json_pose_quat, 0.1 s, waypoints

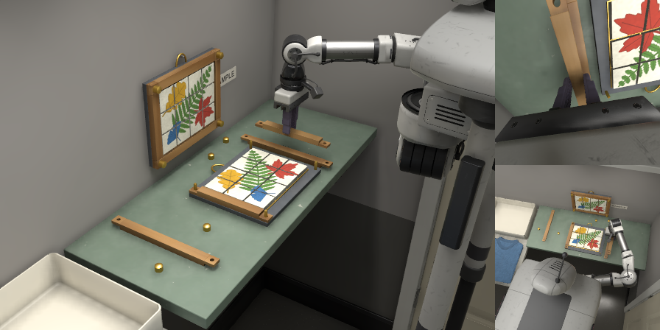R 674 -179 79, 0 1 -100, -6 100 1, 23. Base. Camera -57 1033 827, 50 -69 -53, -81 -59 2
{"arm": {"position": [0.674, -0.179, 0.079], "rotation": [0.002, -0.029, 1.000, 0.003], "gripper": 0.023}, "base": [0.000, 0.000, 0.000]}

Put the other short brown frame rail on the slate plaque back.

{"arm": {"position": [0.661, -0.130, 0.079], "rotation": [0.000, -0.025, 1.000, 0.006], "gripper": 0.013}}
